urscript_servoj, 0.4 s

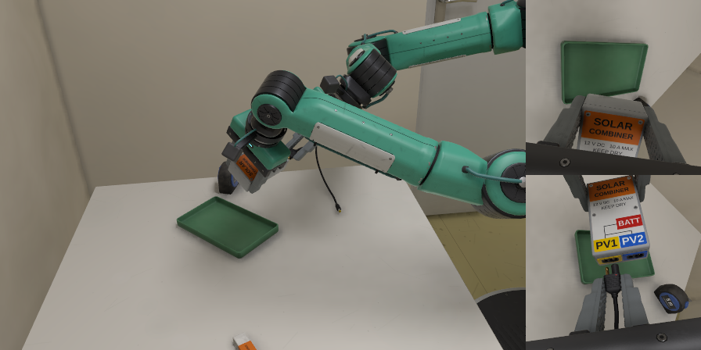R joints 75 26 -72 101 -147 88 23, 715 -75 988, 73 -3 -68, 47 -70 54, 17. L joints 73 -1 -37 48 -126 84 64, 828 -24 982, 26 -47 -85, 46 -71 53, 60. Torso joints 580. Camera 930 827 1459, -14 -86 -49, -98 20 -6
servoj([1.3075, 0.4476, -1.2563, 1.7701, -2.5608, 1.5366, 0.3957]) # right
rq_move(216) # right
servoj([1.2757, -0.0136, -0.6399, 0.8337, -2.1985, 1.4623, 1.1152]) # left
rq_move(116) # left
set_torso([0.580])

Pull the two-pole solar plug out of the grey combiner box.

servoj([1.3014, 0.4893, -1.2490, 1.8487, -2.5491, 1.5765, 0.4146]) # right
rq_move(255) # right
servoj([1.2786, -0.0131, -0.6395, 0.8265, -2.1984, 1.4587, 1.1119]) # left
rq_move(140) # left
